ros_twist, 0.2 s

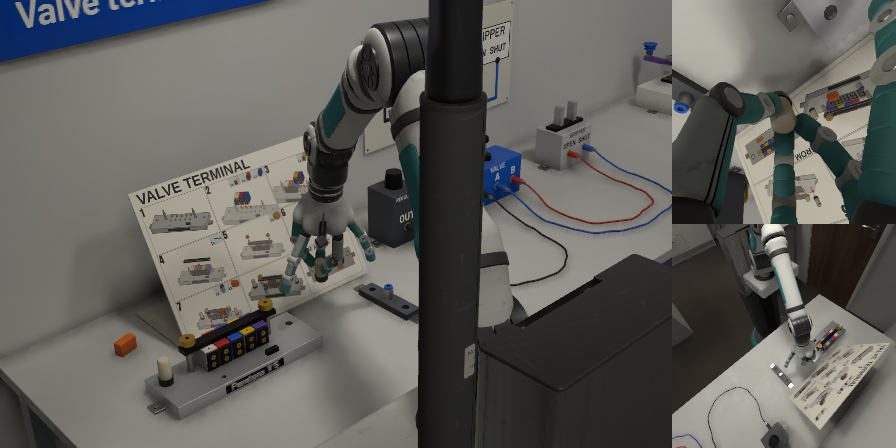R 618 -218 122, 19 -3 -98, 97 -12 20, 16, tips 0 -17 146, 90 -29 145, 9 12 146, -9 13 146, -90 -30 145. Base. Camera -527 703 935, 68 -57 -45, -66 -75 -3

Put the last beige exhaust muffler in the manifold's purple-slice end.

twist: {linear: {x: 0.002, y: 0.163, z: -0.024}, angular: {x: 0.25, y: 0.71, z: 1.53}}
gripper: {position: 0.002}
thumb: {thumb_x: 0.000, thumb_y: 0.000, thumb_z: 0.000}
index: {index_x: 0.000, index_y: 0.000, index_z: 0.000}
middle: {middle_x: 0.000, middle_y: 0.000, middle_z: 0.000}
ring: {ring_x: 0.000, ring_y: 0.000, ring_z: 0.000}
little: {little_x: 0.000, little_y: 0.000, little_z: 0.000}
cmd_vel: {linear: {x: 0.000, y: 0.000}, angular: {z: 0.00}}
